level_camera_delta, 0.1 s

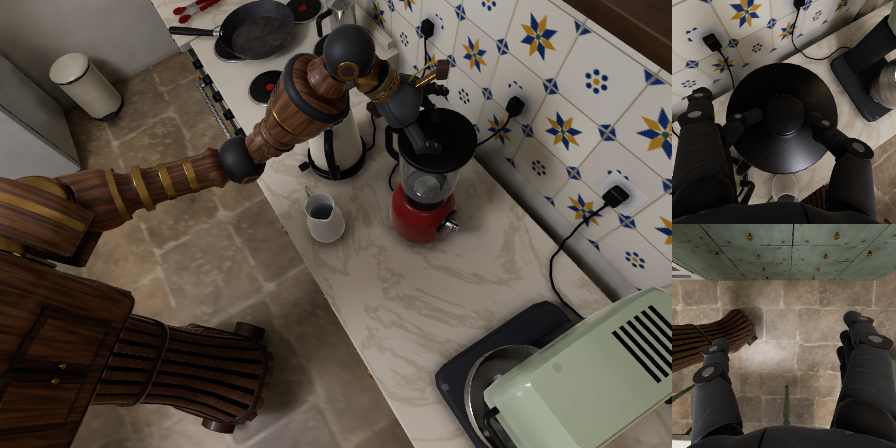R -390 532 -408, 36 90 25, 58 0 -82, 126, tips 0 -75 145, 23 74 147, 0 74 147, -23 74 147. L 106 583 437, 60 80 -5, -8 0 -100, 49, tips 0 34 144, 23 -85 143, 0 -33 146, -23 -84 143. Camera 968, -12 91 41, 99 13 0

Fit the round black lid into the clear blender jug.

R500500500 L500499501500500500511t500508500i500495497m500493500r500495497
